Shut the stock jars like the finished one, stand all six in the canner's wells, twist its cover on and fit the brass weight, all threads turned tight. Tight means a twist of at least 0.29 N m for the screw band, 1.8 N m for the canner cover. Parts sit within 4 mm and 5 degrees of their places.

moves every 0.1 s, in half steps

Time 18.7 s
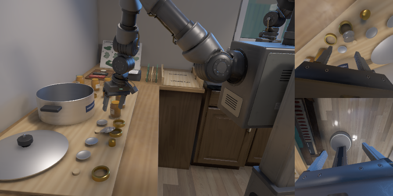C521 R651541505499600499599501516110e715464502 L466593453473596510428487432070e488467424

L465520483546442543500
L466528481549446541500
L473546486541460531500
L482562489526474522500
L491556496513488511500
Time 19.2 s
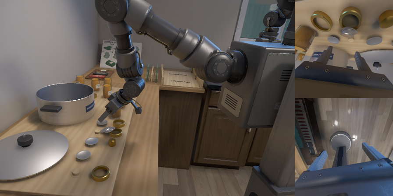C521 R651541505499600500599501516110e715464502 L459603449440577523464500407070e474488418

L497540499505496504500
L501516502501500502500
hold
hold
L500500500
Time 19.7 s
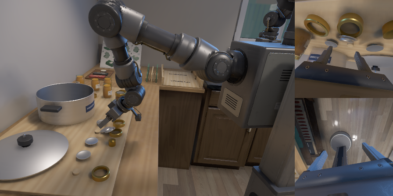C521 R651541505499600499599501516110e715464502 L458608449438575524466502406070e470495416

L498502501
L498512501
L500522500
L500532500
L498536501501498502500
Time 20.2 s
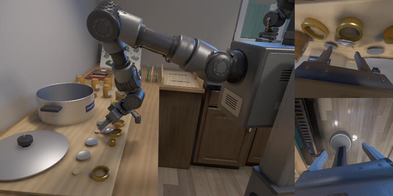C521 R651541505499600499599501516110e715464502 L458612449438575524466502406070e468500414

L500532500
L500522500500500500470
L500508500
hold
hold
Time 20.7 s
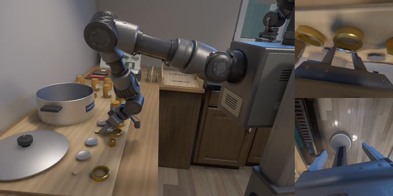C521 R651541505499600499599501516110e715464502 L458617449438574524466502406051e467506413

hold
hold
L500498500
L500486500
L500470500498502501500
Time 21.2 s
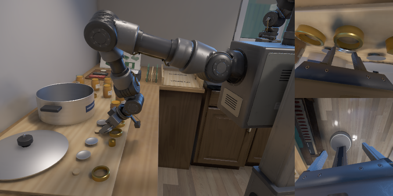C521 R651541505499600499599501516110e715464502 L458616449438575524466502406051e467505413

L497442499493508504500
L494424497484518509500
L483432494464542518500
L474454492444562528500
L468476489433570532500
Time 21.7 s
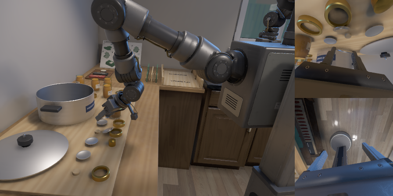C521 R652542505499600499599501516110e715464502 L455601448435572524443475422050e473489412

L466490490431572533500
L467496491429572532500
L469498490429572532500e498512473
L469498490427570533500e498512476
L469498490427568533500e497514474
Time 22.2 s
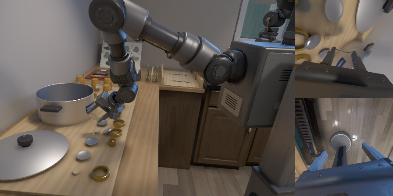C521 R651541505499600499599501516110e715464502 L446599446430567523430428498050e473491405

L469502490424570533500
L469504490423568531500
L470506492421566532500
L470504492421564532500
L470506492421564532500
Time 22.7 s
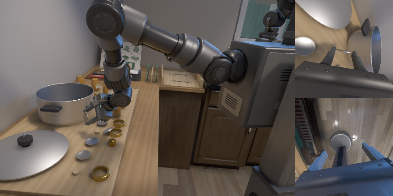C521 R651541505499600499599501516110e715464502 L439600444425563522468437571050e472495401

L469510490420564530500
L469518490422560529500
L474526492430552527500
L485530497454534517500
L495530499
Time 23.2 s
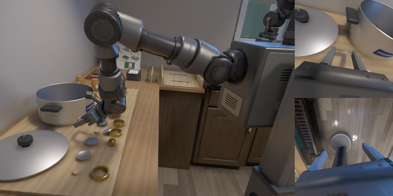C521 R651541505499600499599501516110e715464502 L431606441421557521524498597050e469502402

L500518500
L502506499
hold
hold
L503510501
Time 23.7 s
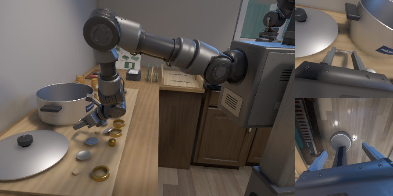C521 R651541505499600499599501516110e715464502 L431608441421557521526499597050e468504403

L503520501498500501500
L502530499
L500530500
L500526500
L502516499500500500516
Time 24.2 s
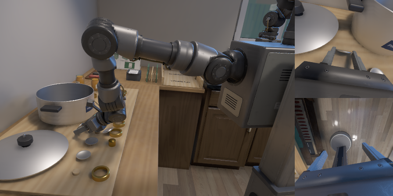C521 R651541505499600499599501516110e715464502 L432615441421557521526500597050e467511403

L502506499
hold
hold
L500498500500500500506
L500488500
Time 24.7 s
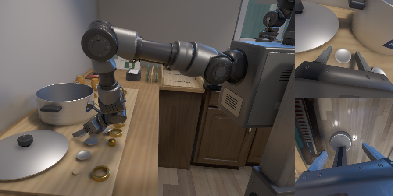C521 R651541505499600499599501516110e715464502 L432616441421557521526500597072e467512404

L499474503501500497500
L502464503507494484500e515438498
L503460501513486471500e523420496
L503468498517474458500e526422497
L504482495519462445500e525434499
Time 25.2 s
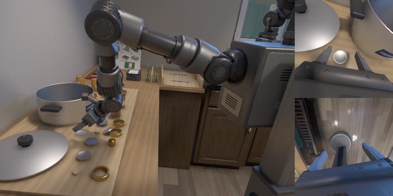C521 R651542505499600499599501516110e715464502 L432608442430569519516488598072e471498403

L504494495519454438500
L506500494517450437500
L508504498511450438500
L508502498507448440500
L511502498502448443500
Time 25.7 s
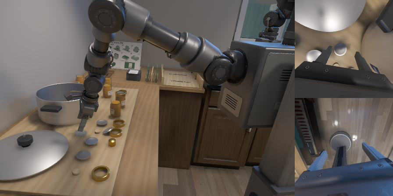C521 R651541505499600500599501516110e715464502 L433607441469595507464481591072e473491403

L511500498499448447500
L509500499496458458500
L506500499495472471500
L504500500495486484500
hold
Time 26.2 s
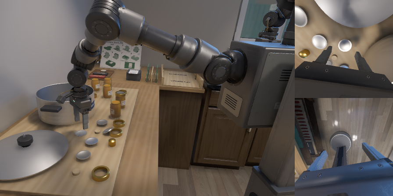C521 R651541505499600499599501516110e715464502 L435607441500600500433500574072e470497407

L502500499500498500500
L502500499
hold
hold
L497510502
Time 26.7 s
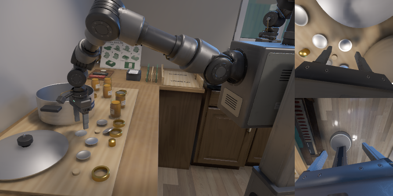C521 R651541505499600499599501516110e715464502 L435607441500600500432500574072e470497407

L495526503
L494542501
L494552501
L497546502
L500532500500502500468
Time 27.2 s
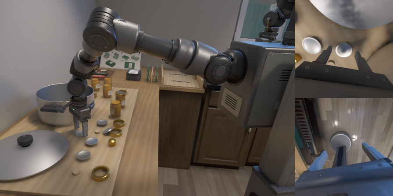C521 R651541505500600499599501516110e715464502 L434618441500600500433500574072e468505408

L500514500
hold
hold
hold
L500488500
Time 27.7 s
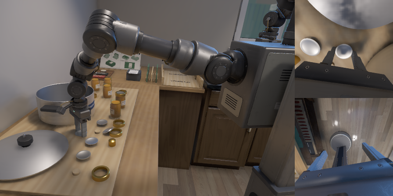C521 R651541505499600499599501516110e715464502 L434619441500600500433500574050e467507408

L500470500
L500446500
L503430501
L512432514500498500500
L521442532500494500500
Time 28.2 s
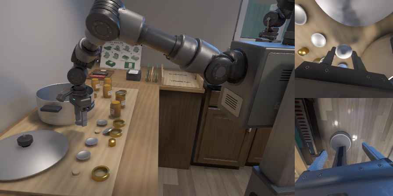C521 R651541505499600500599501516110e715464502 L435605443499600500432500574050e470497407

L540448560499490498500e511468519
L557448587499488498500e509470532
L570450605500486500500e506476543
L574450612500486500500
L574456612502484499500
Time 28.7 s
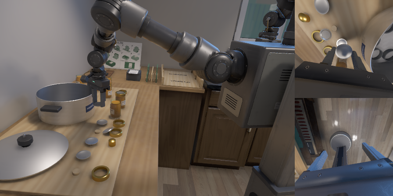C521 R651541505499600500599501516110e715464502 L451592467499600499424500565050e472490416

L574460612501484497500
L573464610502484499500
L571468607502486499500
L556480585502490499500
L539492559502492499500
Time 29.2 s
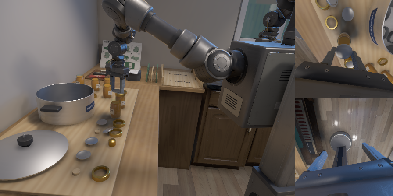C521 R651542505499600499599501516110e715464502 L468585492500600499417500555050e477485436

L519502528
L505502509
hold
hold
L492508486
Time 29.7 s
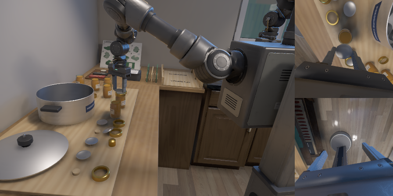C521 R651541505499600500599501516110e715464502 L469585494500600500416500554050e478485439

L485520474
L481540467
L482552469
L489546481
L496530493498500501510
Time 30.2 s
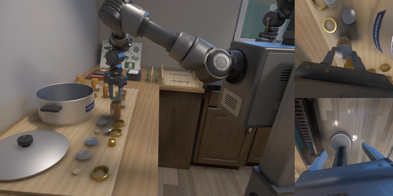C521 R651541505500600500599501516110e715464502 L465595488500600500416500554050e474491435

L501512502498500501508
L501502502500500500500
hold
L499498498
L499486498
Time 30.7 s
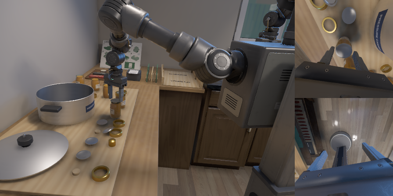C521 R651541505499600500599501516110e715464502 L465596488500600500416500554058e473492436

L501472497500498500520
L503466485500492500500e506478478
L504470463500482500500
L501482426500464500500
L502496392500448500500e487514390
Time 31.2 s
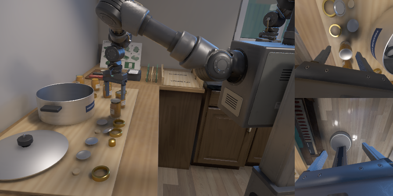C521 R651542505499600499599501516110e715464502 L466589477500600500408500538078e473489426

L503508373500440500500e502498388
L506516367499436498500e516484391
L507518364497434499500e525478395
L508520362498432501500e532476400
L506522358498430501500e540472405
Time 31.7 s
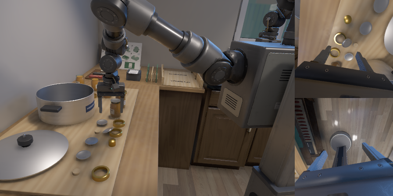C521 R651541505499600499599501516110e715464502 L467593443500600500402500481078e477486398

L504524356499430498500e543474415
L504526356499430498500
L504524356499432498500
L504522356497432499500
L505522361498432501500
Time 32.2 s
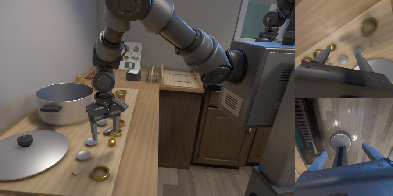C521 R651541505499600499599501516110e715464502 L468600406501600500432500427078e489481376

L505522365498434501500
L506520374500440500500
L504516403499454498500
L503510433499470498500
L501504469498486501500
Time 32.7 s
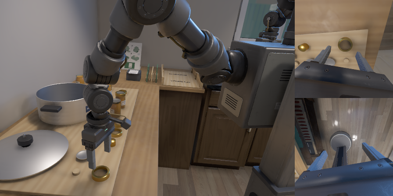C521 R651541505499600499599501516110e715464502 L469604381501600501467501406078e498482363

hold
hold
hold
L500512500
L502526499499500498500
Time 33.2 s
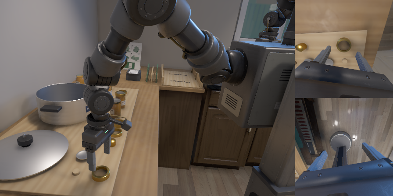C521 R651541505499600499599501516110e715464502 L469606381500600500468500405078e498483362

L500544500
L500554500
L501554502
L500542500
L500528500
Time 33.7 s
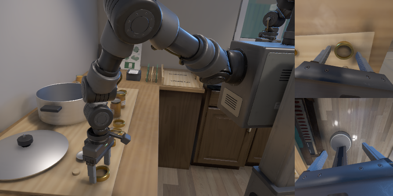C521 R651541505499600499599501516110e715464502 L469618381501600500468500405078e492492362

L502516499500500500468
hold
hold
hold
L500498500
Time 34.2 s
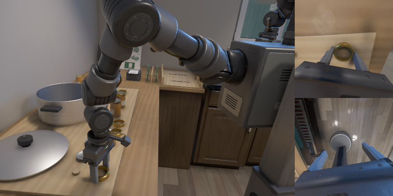C521 R651541505499600499599501516110e715464502 L469619381501600500468500405058e491494362

L501486502
L500472507
L500462528500502500500
L497460555500504500500
L494456589500506500500e485480534
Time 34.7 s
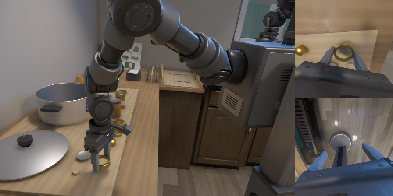C521 R651541505499600500599501516110e715464502 L469612387501600500467500406058e492489364

L492454618500508500500e474486547
L491458632500510500500
L491462637500510500500
L491462639500510500500
L491464639500510500500
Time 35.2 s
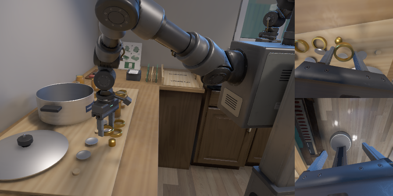C521 R651541505500600500599501516110e715464502 L466600423500600499458499409058e483487380

L490466638502508499500
L491468639503508501500
L491468637503510501500
L492470630501510502500
L492472618500508500500
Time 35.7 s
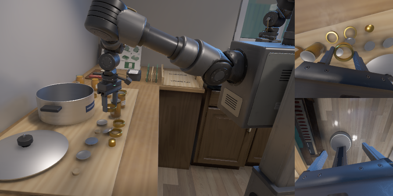C521 R651541505499600500599501516110e715464502 L464592457500600499451499413058e472497400

L493476599500506500500
L492478590503506501500
L494478589503506501500e504474586
L495478595501508502500e516448599
L497482599501508502500e523450603
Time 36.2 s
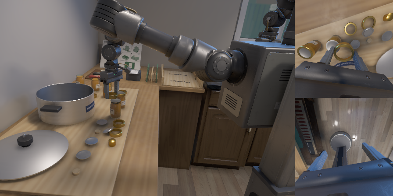C521 R651541505500600500599500516110e715464502 L462587478500600499447499415058e470497422

L499496577502506499500
L498504552502504499500
L498506524
hold
hold
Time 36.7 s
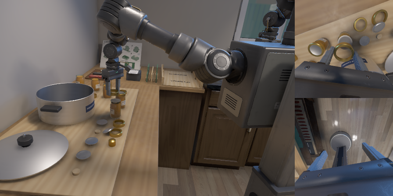C521 R651541505500600500599501516110e715464502 L462588490501600499445500417058e472493435

hold
L500498500
hold
L500506493505500497500
L505516481514500492500
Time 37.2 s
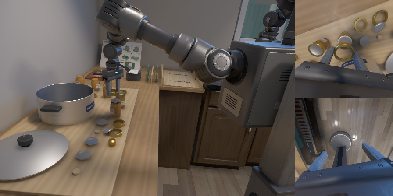C521 R651542505499600499599501516110e715464502 L462588489502600502445503417058e472494433

L509524476522500487500
L511528480525500483500
L507526489523500484500
L505522497518500487500
L505516504512500493500
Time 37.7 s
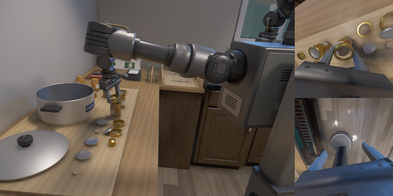C521 R651541505499600499599501516110e715464502 L464595486514597521447526419058e465513413

L507508508
L507502508
L507500508
L505500509
L504500507498500501500
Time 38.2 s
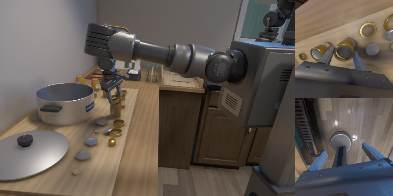C521 R651541505499600499599501516110e715464502 L465595488514597522447526420058e465514414

L502500503491500505500
L501502502485500511500
L502504503480500514500
L502504503480500514500
L501504502481500511500
